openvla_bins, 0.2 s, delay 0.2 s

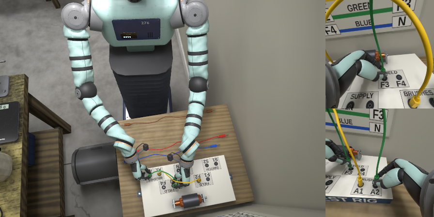R -63 302 1058, 59 38 71, -18 92 -35, 0, tips 14 31 105, 13 50 106, 6 38 55. L 54 341 1041, -54 58 61, -50 -80 32, 0, tips 13 -30 104, 13 -48 106, 6 -37 55. Base. Camera 2032, 2 -35 -94

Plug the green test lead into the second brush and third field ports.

127 130 133 129 128 128 1 129 133 123 129 123 123 128 128 127 128 129 133 128 128 128 0 129 123 124 130 134 123 128 128 128 128 128 128
